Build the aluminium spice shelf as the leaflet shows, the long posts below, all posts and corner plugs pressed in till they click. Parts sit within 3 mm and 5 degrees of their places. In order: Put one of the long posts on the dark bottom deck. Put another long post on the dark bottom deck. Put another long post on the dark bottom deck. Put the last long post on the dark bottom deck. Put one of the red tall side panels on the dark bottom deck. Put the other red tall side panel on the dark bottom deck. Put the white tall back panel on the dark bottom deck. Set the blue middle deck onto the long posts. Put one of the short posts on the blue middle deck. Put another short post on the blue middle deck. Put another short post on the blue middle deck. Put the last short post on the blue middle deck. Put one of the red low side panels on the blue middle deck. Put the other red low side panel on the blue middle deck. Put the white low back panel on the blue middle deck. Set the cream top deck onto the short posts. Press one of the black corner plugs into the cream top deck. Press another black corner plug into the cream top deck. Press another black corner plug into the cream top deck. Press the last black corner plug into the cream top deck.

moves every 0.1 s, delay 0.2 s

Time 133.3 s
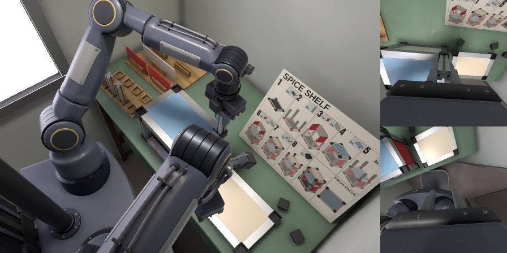C558 R504653296500600500541500409042e462597231 L524684370501600501564500423025e453617402

hold
L498507500
L498504500
L498503500
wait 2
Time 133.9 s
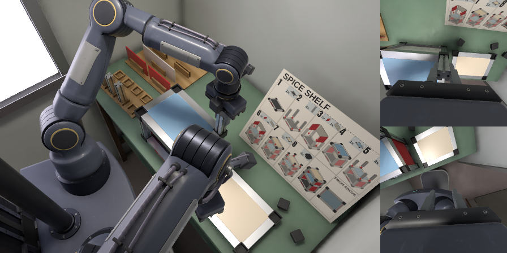C558 R504653296499600500541501409042e462598231 L524684370501600501564500423025e453617402

L498503499500501500517
hold
hold
hold
L499500500500500500500
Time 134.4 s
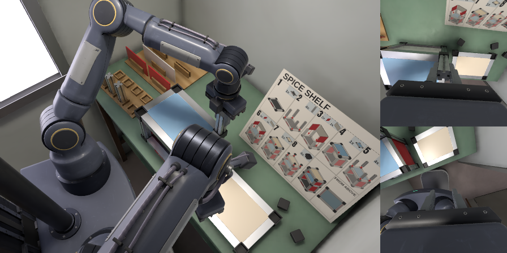C558 R504653296499600500541500409042e462598231 L524685370501600501564500423040e453617402

hold
L499495500
L499488500
L497477501e495496500
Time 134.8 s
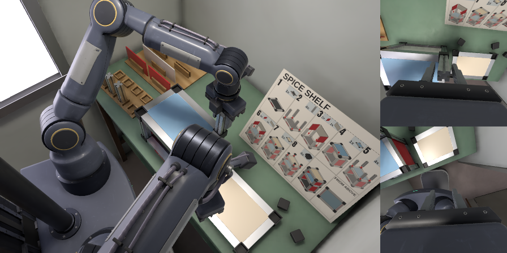C558 R504653296499600500541501409042e462598230 L524684370501600501564500423042e453617402

L493467504e490493500
L484466510
L471476517500499500500
L462491523
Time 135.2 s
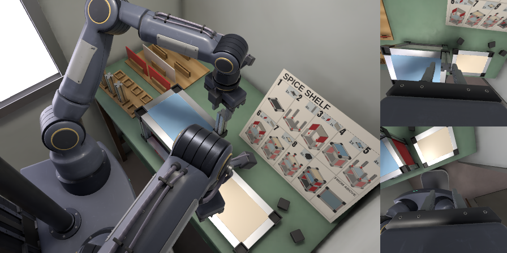C558 R504653296499600500541501409042e462597230 L521673372501600501564500423042e448613402

L457505527500499500500
L456515528
L455519528500499501500e453489501
L455521528e456489496
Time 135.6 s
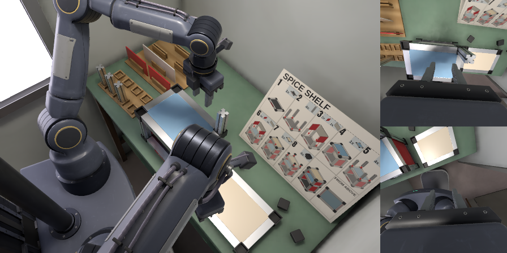C558 R504653296499600500541501409042e462597231 L505673383501600501565500424042e429606404

L455521528500499501500e457488488
L455521528500499500500e460487481
L456520527500498500500
L456520527
